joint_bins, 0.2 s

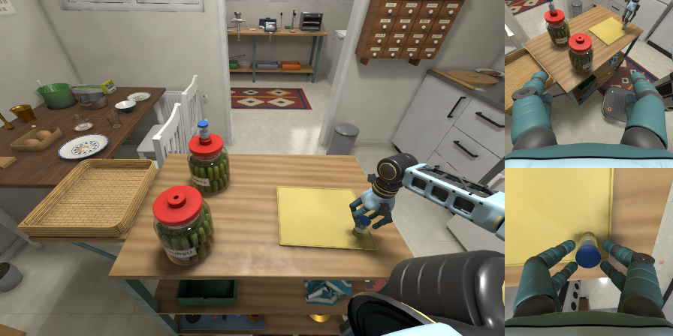R joints 113 116 -127 103 77 -77 120, 276 -547 88, 0 0 -100, -62 -79 0, 35, tips 18 -26 131, 19 25 131, -19 26 131, -19 -26 131. L joints 28 69 10 111 -57 95 -125, 405 285 427, 19 -77 -60, -96 -26 3, 112, tips 19 66 131, 19 -66 131, -19 -66 131, -19 66 131. Torso joints 761. Base. Head -31 41. Camera 126 -24 652, 64 -40 -66, -52 -86 1

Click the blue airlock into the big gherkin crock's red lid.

128 128 128 128 128 128 128 77 128 130 128 128 126 128 128 126 128 128 130 128 128 128 128 128 128 128 128 255 128 128 128 128 128 128 128 128 128 128 128 128 128 128 128 128 128 128
